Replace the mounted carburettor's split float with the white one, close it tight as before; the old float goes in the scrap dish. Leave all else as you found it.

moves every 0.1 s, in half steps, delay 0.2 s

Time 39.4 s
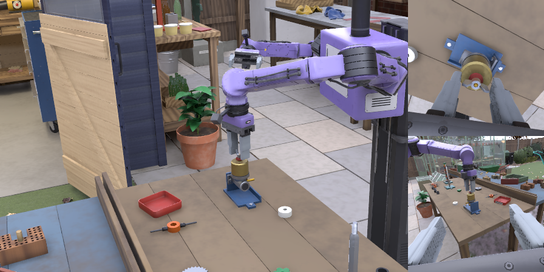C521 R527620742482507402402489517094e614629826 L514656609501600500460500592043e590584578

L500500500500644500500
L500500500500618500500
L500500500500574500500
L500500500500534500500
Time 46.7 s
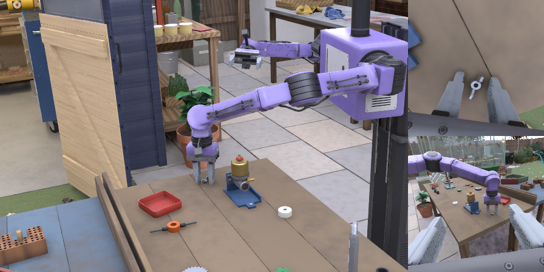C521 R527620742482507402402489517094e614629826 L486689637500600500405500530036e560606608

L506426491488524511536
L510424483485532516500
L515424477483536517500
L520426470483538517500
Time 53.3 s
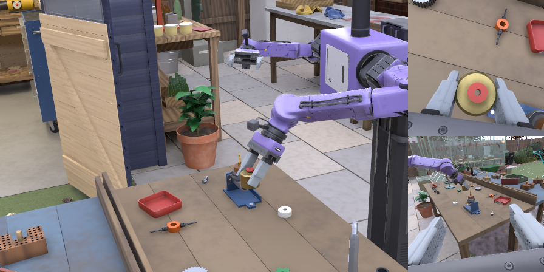C521 R527620742482507402402489517094e614629826 L516661573445579474456500590051e625602562

L505540476500494500500
L504540478500494500500
L503540480500494500500
L504540482500494500500
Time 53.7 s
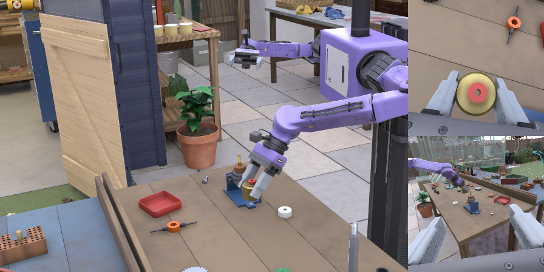C521 R527620742482507402402489517094e614629826 L517668568446579471453500588051e625603562

L504542485500494500500
L502542486500494500500
L503544488500494500500
L502542489500494500500
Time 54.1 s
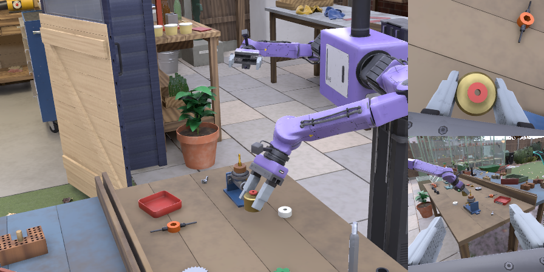C521 R527620742482507402402489517094e614629826 L517675565447579469450500587051e623602562

L502544493500494500500
L502544496500494500500
L500538497
L502528499
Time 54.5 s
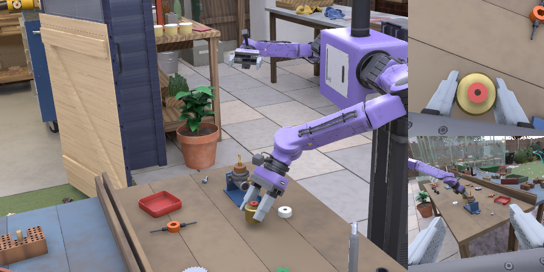C521 R527620742482507402402489517094e614629826 L517682564448579467447500585051e619602563

L502516499500498500500
hold
hold
hold
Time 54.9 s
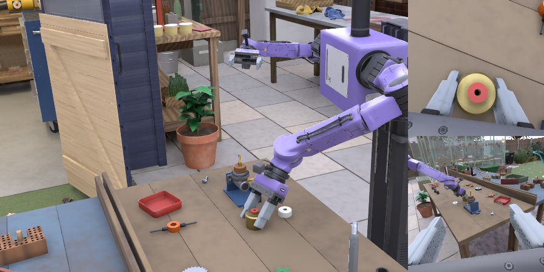C521 R527620742482507402402489517094e614629826 L518686564449579467446500584051e617602563

L500500500500500500517
hold
hold
hold
hold
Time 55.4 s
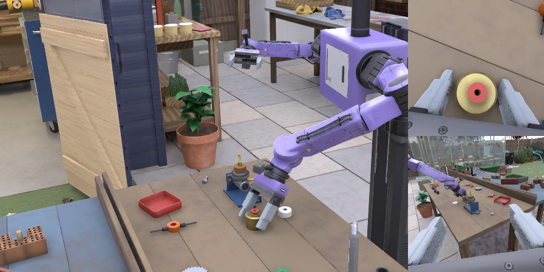C521 R527620742482507402402489517094e614629826 L518686564449579467446500584068e617602563

hold
L500478500
L500456500
L500438500
L500432503500502500500
L497416512500506503500
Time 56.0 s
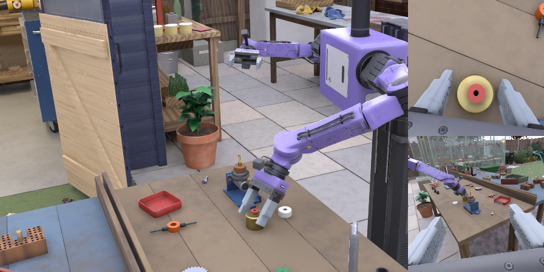C521 R527620742482507402402489517094e614629826 L518680564449579467446500584068e620602563

L494402526498512504500
L493392547498516504500
L491394569498520504500
L488402588498520504500
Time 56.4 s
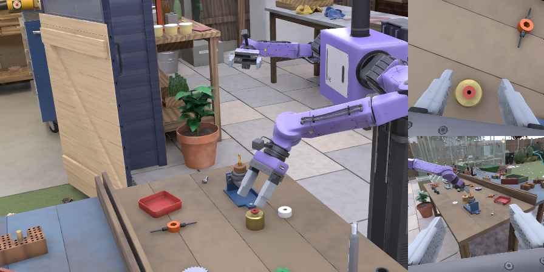C521 R527620742482507402402489517094e614629826 L517665567445578469450500587068e626603562

L484414601498522507482
L482430612498520507500
L485448619498520507500
L485472625498520507500
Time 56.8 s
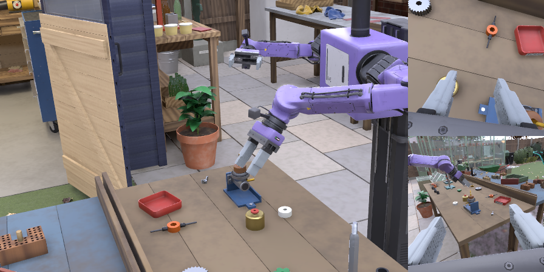C521 R527620742482507402402489517094e614629826 L515650583440576475461500592050e624599563

L485500625498522504500
L485542602498522504500
L490574574499520506500
L495586541
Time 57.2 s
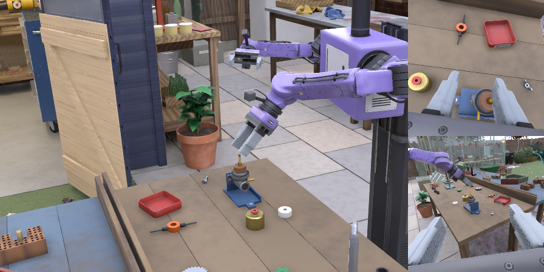C521 R527620742482507402402489517094e614629826 L512648603435573481472501596050e614589566

L500578517
L501560504
L501542502
L501524502
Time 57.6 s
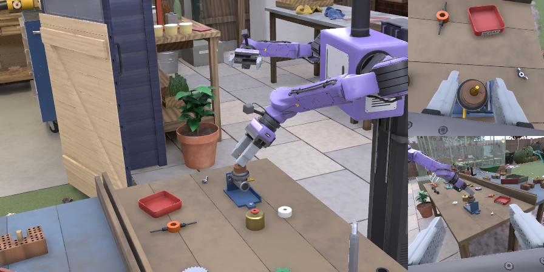C521 R527620742482507402402489517094e614629826 L511661608432572484477500597050e608591567

L500512500
hold
hold
hold
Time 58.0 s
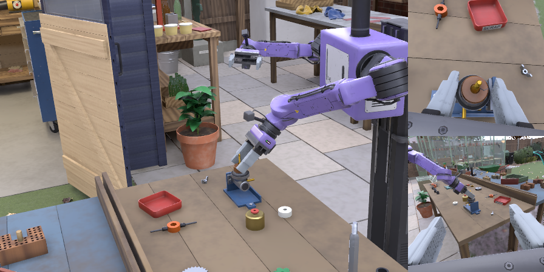C521 R527620742482507402402489517094e614629826 L511664609432572485478500597050e607592567

L500500500500500500497
hold
L500500500500500500497
hold
L500500500500500500497
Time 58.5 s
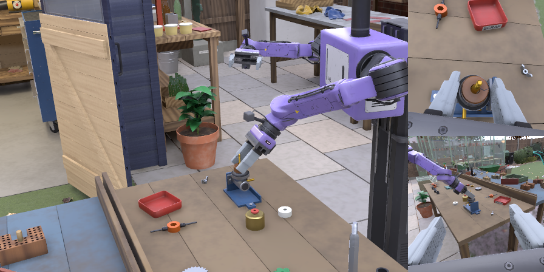C521 R527620742482507402402489517094e614629826 L511665609432572485478500597044e607592567

hold
L500500500500500500497
hold
L500500500500500500497
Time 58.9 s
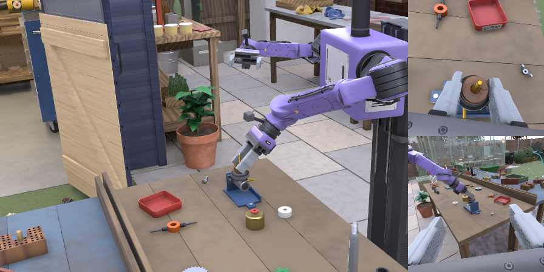C521 R527620742482507402402489517094e614629826 L511665609432572485478500597038e607592567

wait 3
L500470500
L500442500
L500418500
L497412500500502500500
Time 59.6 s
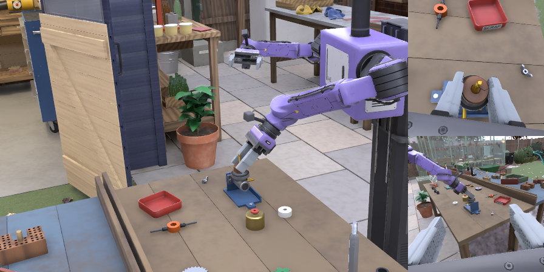C521 R527620742482507402402489517094e614629826 L511662608432572485478500597037e609591567

L472410496500506500500
L441420491500510500500
L407456484500512500500
L384498480500514500500
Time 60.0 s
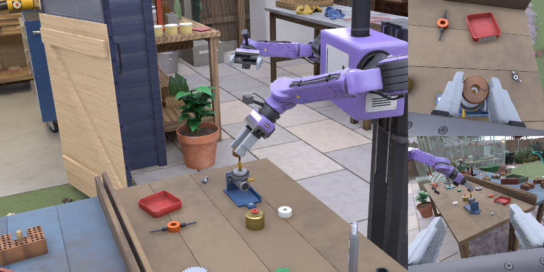C521 R527620742482507402402489517094e614629826 L509648608432572486479500598037e611587567

L374536480500516500500
L373558479500516500500
L378570478500516500500
L380576478500514503500
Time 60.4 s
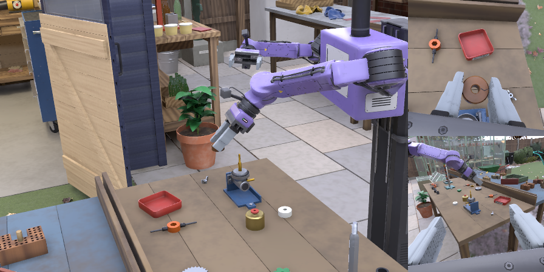C521 R527620742482507402402489517094e614629826 L490647605432572491487500599037e597585573

L381582480500514503500
L384588480500516503500
L390590481500516500500
L397588481500514500500
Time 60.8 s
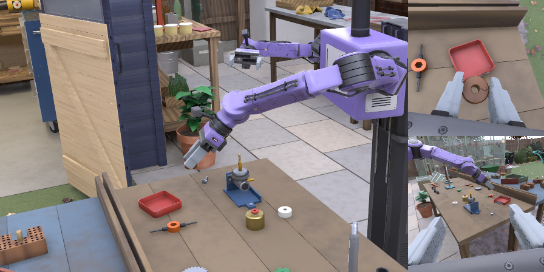C521 R527620742482507402402489517094e614629826 L470660602431573497496500600037e581592581

L417576484500512503500
L439562488500508503500
L467540492
L485522496
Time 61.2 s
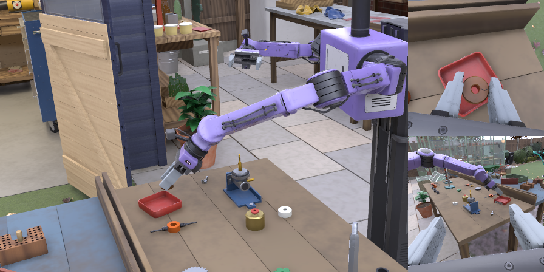C521 R527620742482507402402489517094e614629826 L454673599431573503504500600037e570607591

L496508498
hold
hold
L500520500
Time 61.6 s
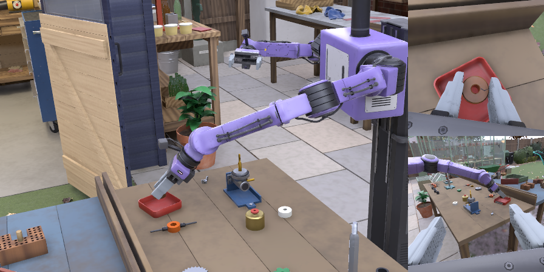C521 R527620742482507402402489517094e614629826 L451677598431572503505500600037e568610593

L500538500
L500546500
L500540500
L502528499
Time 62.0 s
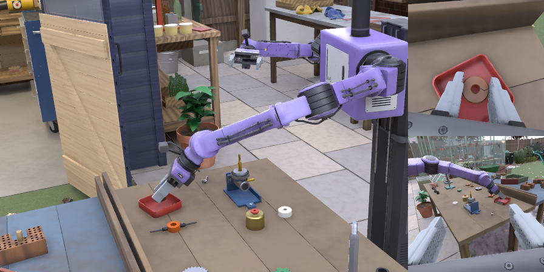C521 R527620742482507402402489517094e614629826 L451681598431572503505500600037e567613594

L502520499
L500510500
hold
hold
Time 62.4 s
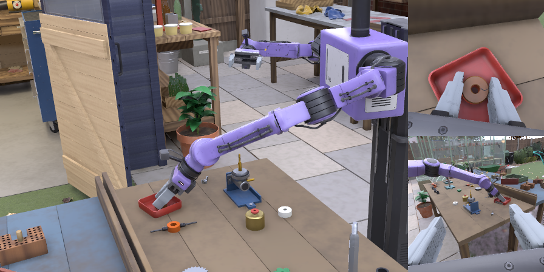C521 R527620742482507402402489517094e614629826 L451685598431572503505500600037e567616595

hold
hold
L500502500500502500513
hold
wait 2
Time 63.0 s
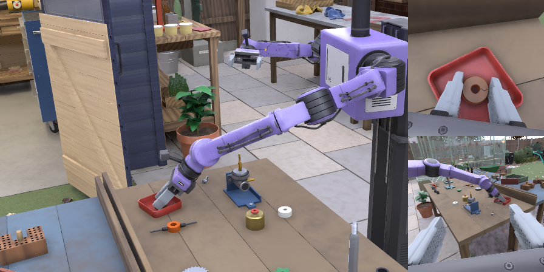C521 R527620742482507402402489517094e614629826 L451686598431572504506500600050e567616595

hold
hold
L500470500
L504440499500498500500
L522412494500492497500
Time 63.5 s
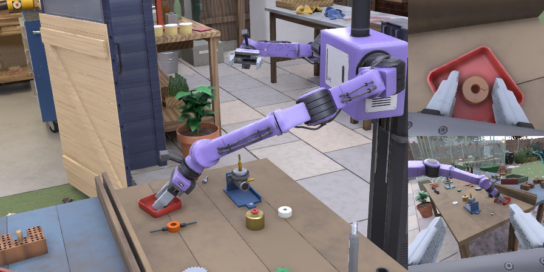C521 R527620742482507402402489517094e614629826 L451685598431572504506500600050e567616595

L548404487500484497506
L579414480501480494500
L603430475501478494500
L619446470502476493500
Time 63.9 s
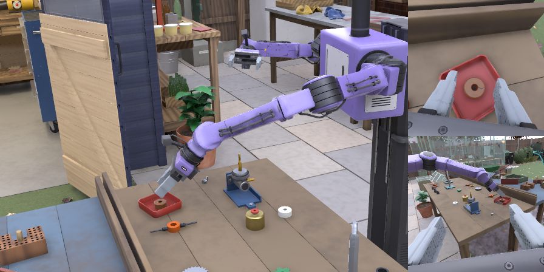C521 R527620742482507402402489517094e614629826 L457670597431573499499500600056e573601588

L625458471502476496500
L629468470502476496500
L630476472501476494500
L632484471502476493500
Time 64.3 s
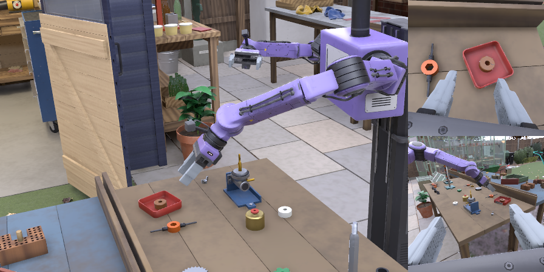C521 R527620742482507402402489517094e614629826 L477662592434574491486500599056e588590577

L632490471502476493500
L632496468502476493500
L634500470502476493500
L634508470501476494500
